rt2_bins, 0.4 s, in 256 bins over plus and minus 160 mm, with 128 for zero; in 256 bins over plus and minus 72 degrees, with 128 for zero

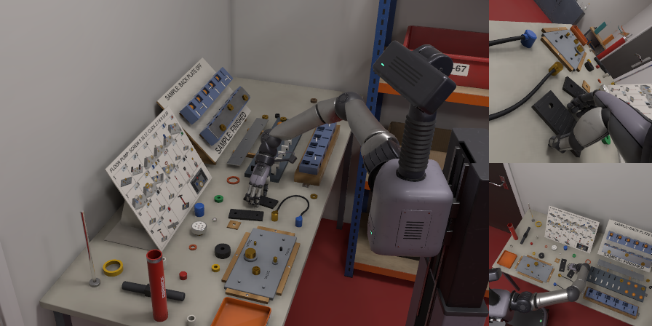R 405 -409 12, 0 0 -100, 42 91 0, 56, tips 13 5 105, 18 74 106, 4 73 105, -10 74 102. Base. Camera 400 1149 1126, 3 -85 -53, -100 -4 0

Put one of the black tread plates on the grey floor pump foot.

0 128 128 128 128 128 128 143 128 132 128 128 123 128 128 123 128 128 123 128 128 128 128
